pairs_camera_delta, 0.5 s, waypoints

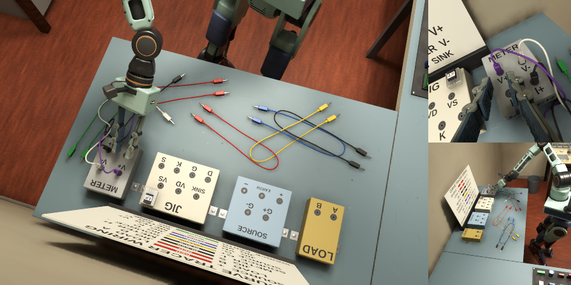R -235 15 906, -30 86 41, -88 -42 23, 26. Base. Camera 1772, -1 -30 -95

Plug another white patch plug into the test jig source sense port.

position x=+17 y=-36 z=-4 rotation rx=+5.9 ry=+31.2 rz=+9.1 | base forward=+0 left=+0 turn_left=+0.0
